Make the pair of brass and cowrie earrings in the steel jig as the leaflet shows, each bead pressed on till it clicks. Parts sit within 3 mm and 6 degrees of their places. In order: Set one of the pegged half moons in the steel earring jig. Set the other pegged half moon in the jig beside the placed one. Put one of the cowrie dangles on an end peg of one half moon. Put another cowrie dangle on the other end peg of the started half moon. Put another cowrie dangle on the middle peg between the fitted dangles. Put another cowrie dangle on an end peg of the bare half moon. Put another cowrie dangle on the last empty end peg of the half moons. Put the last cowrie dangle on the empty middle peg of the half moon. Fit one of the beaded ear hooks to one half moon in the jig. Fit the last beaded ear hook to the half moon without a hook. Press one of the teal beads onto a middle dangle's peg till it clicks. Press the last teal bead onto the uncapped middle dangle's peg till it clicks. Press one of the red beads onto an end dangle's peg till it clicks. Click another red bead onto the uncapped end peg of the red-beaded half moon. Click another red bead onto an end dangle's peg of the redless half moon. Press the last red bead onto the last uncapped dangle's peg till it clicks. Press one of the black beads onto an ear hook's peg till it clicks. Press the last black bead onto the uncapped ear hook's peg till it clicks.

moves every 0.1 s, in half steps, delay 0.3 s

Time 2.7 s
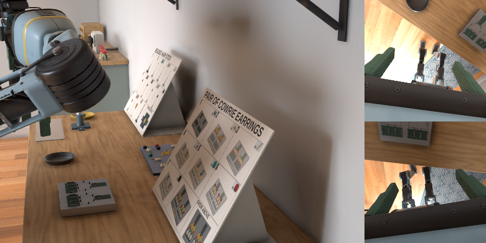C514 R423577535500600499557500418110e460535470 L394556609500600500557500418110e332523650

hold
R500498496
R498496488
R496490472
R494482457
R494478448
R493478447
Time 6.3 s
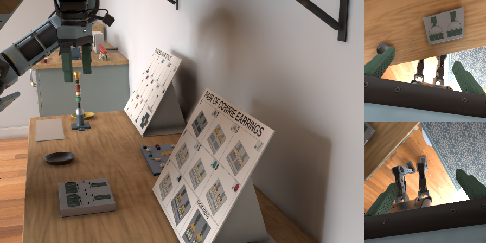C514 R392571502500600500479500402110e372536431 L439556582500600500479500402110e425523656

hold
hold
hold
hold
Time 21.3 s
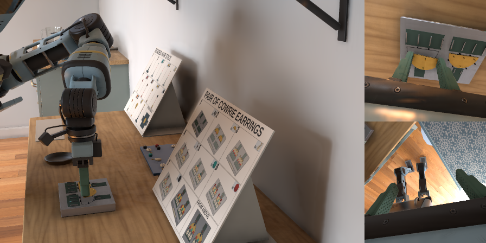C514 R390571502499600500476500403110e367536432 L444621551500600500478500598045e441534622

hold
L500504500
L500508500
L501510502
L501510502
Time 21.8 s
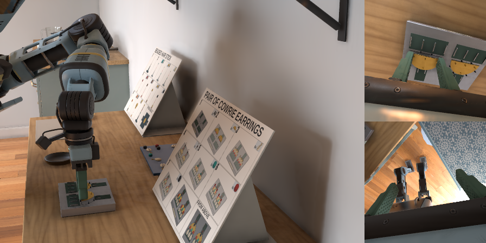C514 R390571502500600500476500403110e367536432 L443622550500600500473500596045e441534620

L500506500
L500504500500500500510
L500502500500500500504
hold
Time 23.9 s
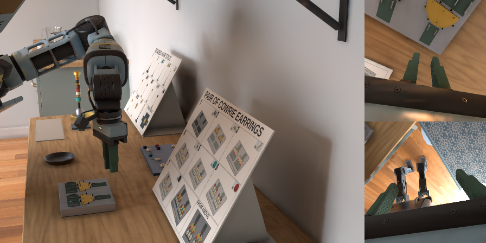C514 R390571502500600500476500403110e367536432 L458617582500600500444500583023e438536650

L554502615500468500500
L554502612500468500500
L554500612502468499500
L554500612502468499500
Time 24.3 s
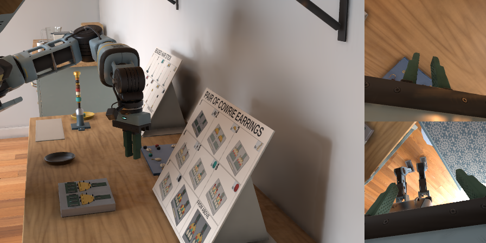C514 R390571502500600500476500403110e367536432 L470617608500600500425500566023e431544671

L553502613502468499500
L552510611501468502500
L551518609501468502500
L545524596502472499500
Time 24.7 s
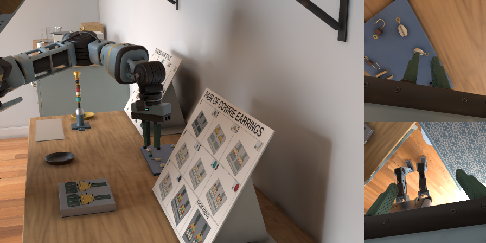C514 R390571502500600500476500403110e367536432 L482617633500600500411500546023e424549682

L538526579502478499500
L528522553502484499500
L518516531501490497500
L508508514
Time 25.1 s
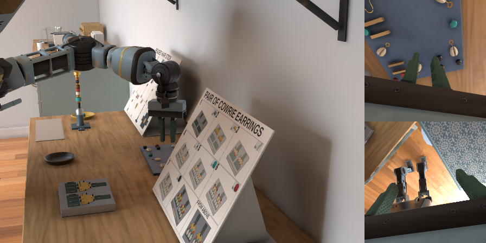C514 R390571502500600500476500403110e367536432 L493621656500600500403500525023e422554685

L502502503
L500500500500500500500
hold
L502502499
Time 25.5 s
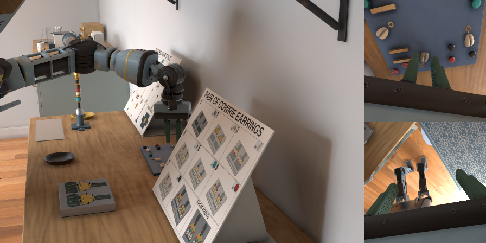C514 R390571502500600500476500403110e367536432 L496624662500600500402500518023e422556685

L502506499
L501512502
L501514502
L500514500
L500510500
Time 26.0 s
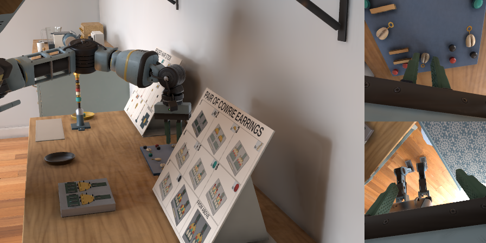C514 R390571502500600500476500403110e367536432 L496625662500600500402500518023e423556684

hold
hold
L500500500500500500488
hold
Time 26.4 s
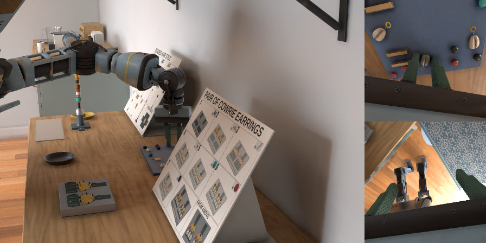C514 R390571502500600500476500403110e367536432 L496628662500600500402500518023e423557684

hold
hold
hold
L500500500500500500496
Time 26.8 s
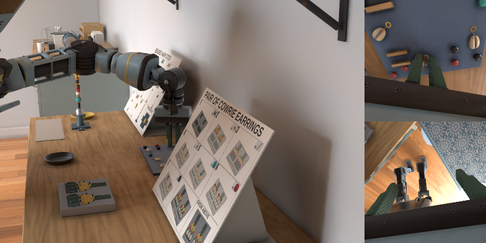C514 R390571502500600500476500403110e367536432 L496628662500600500402500518014e423557684

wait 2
L500492500
L499482498
L491464489500504500500
L482452476500508500500
L464456454498516501500
L450468432498524501500e485484511
L437482414498532501500e485488511
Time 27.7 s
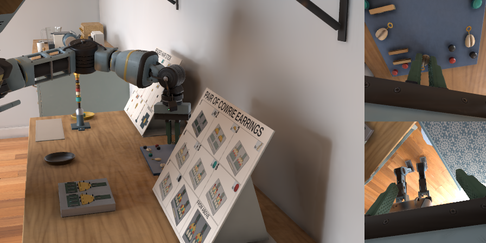C514 R390571502499600500476500403110e367536432 L495624661500600500402500520014e422556685

L430494404497536502500e493490504
L426500402497536502500
L425500400497536502500
L427500399497536502500
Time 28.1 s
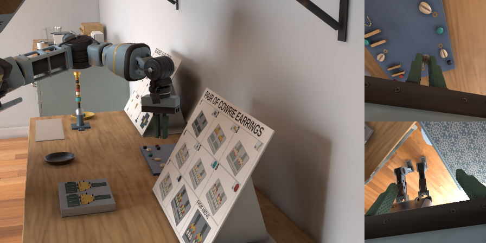C514 R390571502499600500476500403110e367536432 L485616647500600500407500536014e418553688

L426500397498538504500
L424500398498538504500e530478464
L425500400498536504500
L428500401498536501500
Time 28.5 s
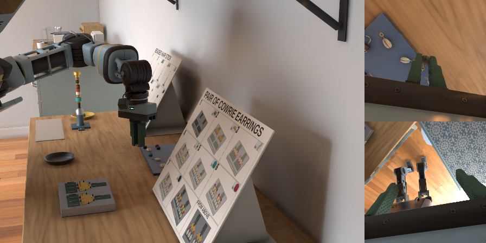C514 R390571502500600500476500403110e367536432 L469616625499600498420501560014e420551686

L427502399497536502500
L428508401498536504500e547482425
L429512403498536504500e546480412
L437516414499532503500e542492416
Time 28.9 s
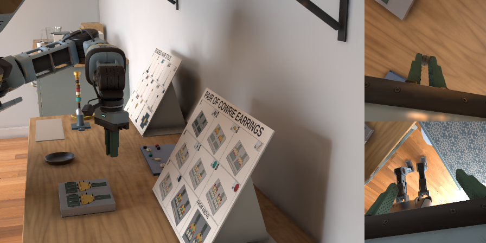C514 R390571502500600500476500403110e367536432 L452616603497600498441500581014e428547676

L448520428499526503500e535504425
L463518452498518501500e522504450
L480512472498510501500e512502468
L490506487498504501500
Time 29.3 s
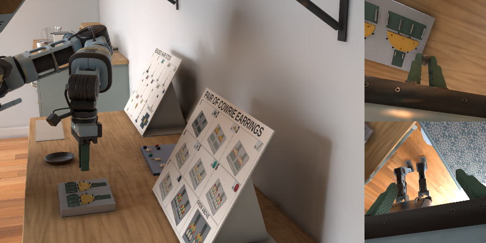C514 R390571502499600500476500403110e367536432 L436619582494600498464499593014e438544658

hold
hold
hold
L501504502
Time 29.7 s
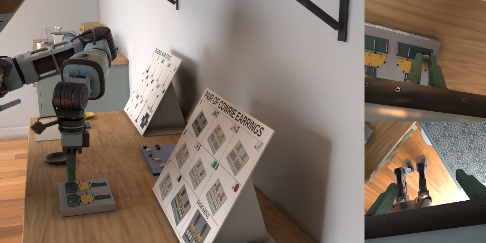C514 R390571502500600500476500403110e367535432 L431622574493600498473500596014e441544650

L501508502
L500510500
L502508499
L502506499
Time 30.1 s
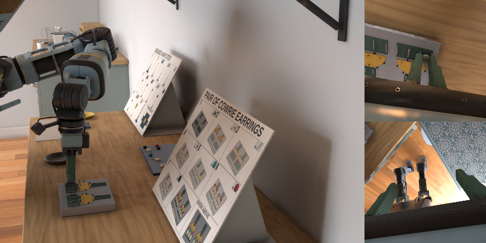C514 R390571502500600500476500403110e367536432 L431622575493600498473500596014e441544650

L500504500500502500510
L500502500500500500503
L500500500500500500500
hold
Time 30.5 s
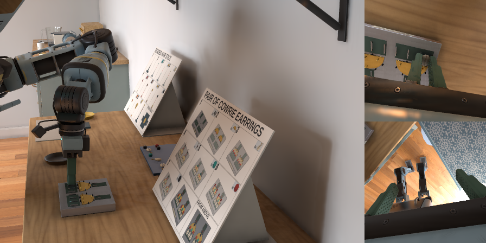C514 R390571502500600500476500403110e367536432 L431624574493600498473500596015e442545650

hold
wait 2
L500494500
L501486502
L509478508500504500500
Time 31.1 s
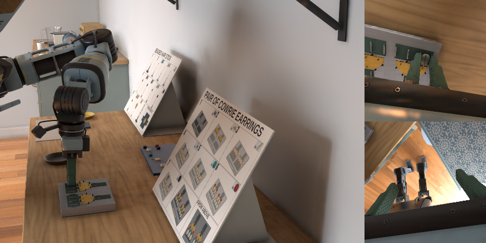C514 R390571502500600500476500403110e367536432 L431624575493600498474500596017e442546650

L521474520502510499506
L538478538502518499500
L555484556501524497500
L570492571501532497500
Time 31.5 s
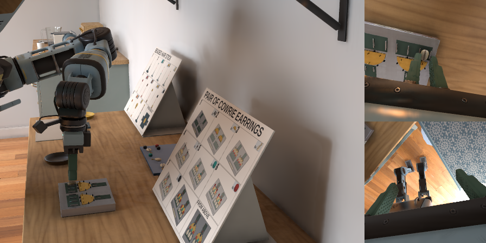C514 R390571502500600500476500403110e367536432 L432620576493600498476500597017e441544651

L580498581501538497500e470514565
L581500583501538497500e471516558
L582500584500538496500e470512552
L581500583500538496500
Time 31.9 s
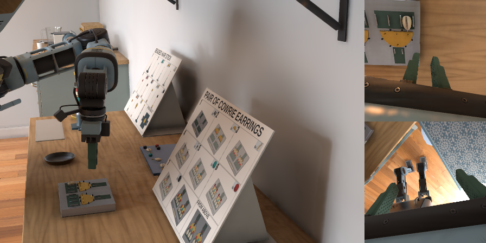C514 R390571502500600500476500403110e367536432 L445617589494600500497500600023e436546662

L582502584500540496500
L584508583500540496500
L580518581500538496500
L572526570501534497500
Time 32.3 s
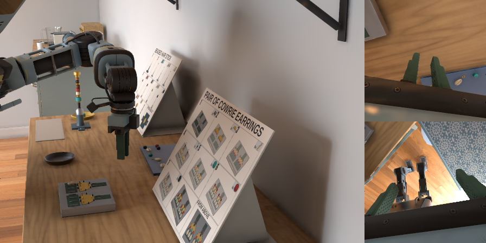C514 R390571502500600500476500403110e367536432 L464617608497600501525500597023e430549674

L559528559501528497500
L542524541499520498500e502506499
L525516525499512498500
L512506509
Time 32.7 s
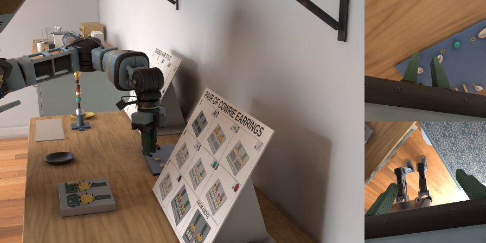C514 R390571502500600500476500403110e367536432 L481622625499600501550500587023e427554679

hold
hold
L499508498
L499514498
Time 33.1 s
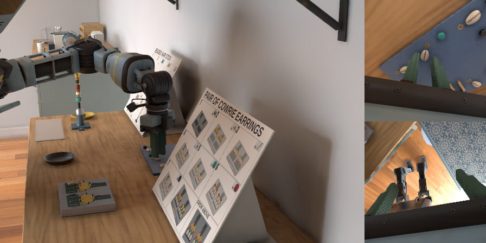C514 R390571502500600500476500403110e367536432 L485625629500600501557500582023e427555679

L499514498
L500512500
L500508500
L500504500
hold
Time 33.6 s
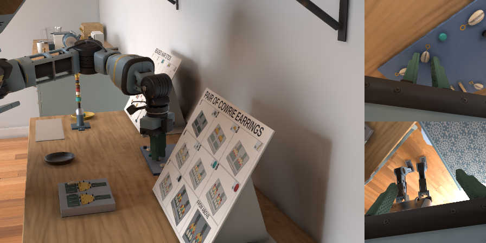C514 R390571502500600500476500403110e367536432 L485627629500600501557499582023e428556679

L500500500499500498488
hold
L500500500
hold
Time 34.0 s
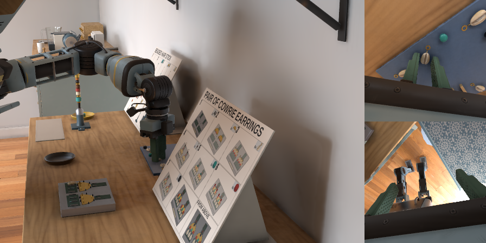C514 R390571502500600500476500403110e367536432 L485628629500600501557499582023e428556679

hold
L500500500500500500496
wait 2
L500492500
L499482498500502500500
L492464491500510500500
L482454480500520500500
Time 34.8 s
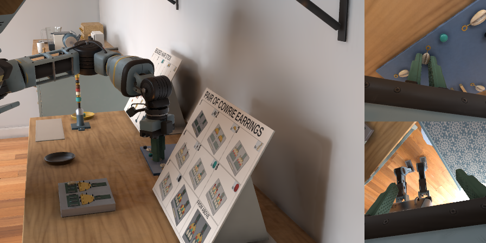C514 R390571502500600500476500403110e367536432 L485628629501600500557499582014e427556679

L468456460500538500500
L456468442498558501500
L444482426497574499500e506484490
L437494418497580499500
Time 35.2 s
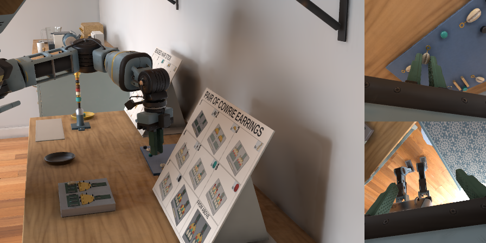C514 R390571502500600500476500403110e367536432 L483621627501600500563499578014e427554680

L434500416497584499500
L432502417496586500500
L434498416496586500500
L434500416497584502500e530488451
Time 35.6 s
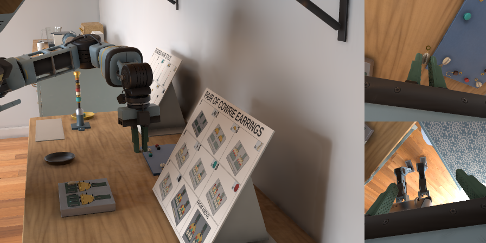C514 R390571502500600500476500403110e367535432 L472616612501600499593500536014e428551677

L434500416497584502500
L434500416498584501500
L434506416498584501500
L436512416498584504500e533500421
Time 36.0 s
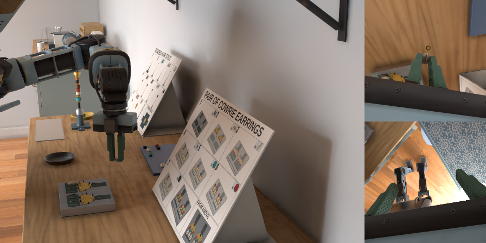C514 R390571502499600500476500403110e367536432 L457617593499600496596500470014e434550669

L443518429498574504500
L453520442499560503500
L467518459499542503500
L482512473498526501500
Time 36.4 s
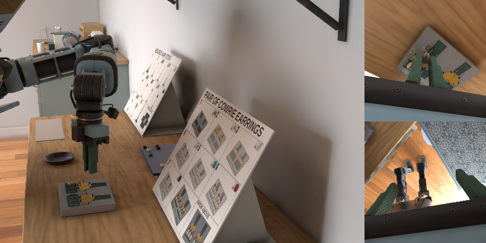C514 R390571502500600500476500403110e367536432 L442618574495600497558501419014e442550653

L491506489
hold
L501500502500500500500
hold
